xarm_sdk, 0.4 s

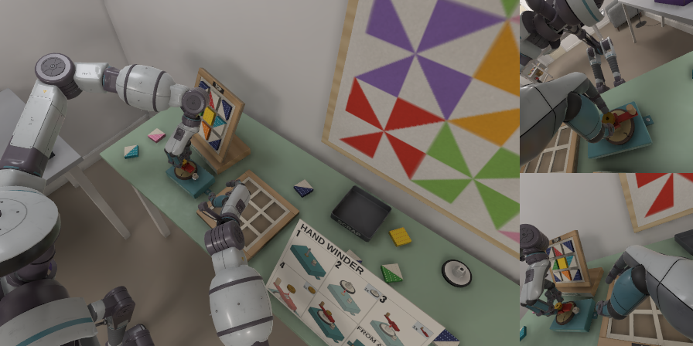R 657 -10 178, -5 82 -57, 100 6 0, 27, tips 22 25 153, 22 91 155, 9 55 93. L 631 236 105, 1 1 -100, 93 36 1, 11, tips 20 -36 153, 23 -79 155, 9 -54 84. Base. Camera 423 -568 1099, 33 48 -81, 80 -60 -2
right.set_servo_cartesian([656.8, -9.7, 178.0, -179.8, -55.1, 93.0])
right.set_gripper_position(195)
right.move_thumb(21.7, 25.1, 153.2)
right.move_index(22.1, 91.0, 154.5)
right.move_middle(8.8, 54.7, 93.0)
left.set_servo_cartesian([630.6, 236.1, 105.3, 179.4, -0.6, 110.9])
left.set_gripper_position(77)
left.move_thumb(20.4, -35.6, 153.0)
left.move_index(23.4, -79.4, 154.6)
left.move_middle(8.7, -54.0, 84.3)
base.move(0.0, 0.0, 0.0)

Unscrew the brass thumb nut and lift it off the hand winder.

right.set_servo_cartesian([656.7, -10.0, 178.1, -179.7, -55.1, 92.9])
right.set_gripper_position(197)
right.move_thumb(21.6, 25.0, 153.2)
right.move_index(21.9, 91.9, 154.9)
right.move_middle(8.7, 54.7, 92.4)
left.set_servo_cartesian([631.1, 236.8, 106.0, 179.7, 0.3, 162.2])
left.set_gripper_position(0)
left.move_thumb(23.7, -52.6, 148.8)
left.move_index(26.2, -62.2, 149.7)
left.move_middle(8.7, -54.0, 79.6)
